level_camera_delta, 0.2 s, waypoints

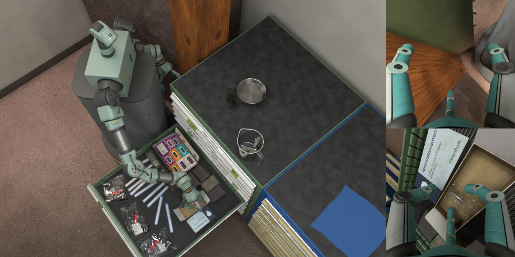R -68 2123 421, 31 85 -43, -49 53 69, 62, tips 0 -39 146, 33 19 147, -33 20 146. L -209 2017 1185, 41 82 -39, -77 9 -63, 142, tips 0 82 147, 71 -41 147, -71 -41 147. Camera 2710, -4 92 39, 100 4 0

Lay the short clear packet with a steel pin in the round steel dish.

R500502500500500500501t500500500i500501499m500500500 L500500500500500500500
